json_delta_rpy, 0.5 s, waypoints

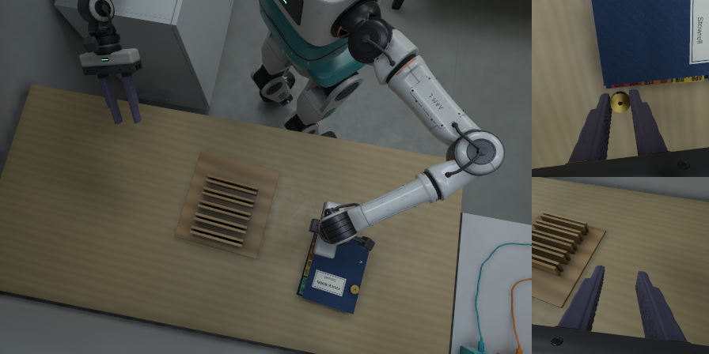R 606 12 225, 34 69 -64, 84 -53 -13, 41. L 328 529 88, 0 0 -100, 74 67 0, 24. Base. Camera 476 479 1106, -10 -16 -98, -84 54 0

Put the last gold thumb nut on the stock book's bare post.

{"left": {"position": {"x": -39.8, "y": 94.8, "z": -9.2}, "rotation": {"roll": 0.7, "pitch": -0.2, "yaw": 31.6}, "grip": 0.00}}
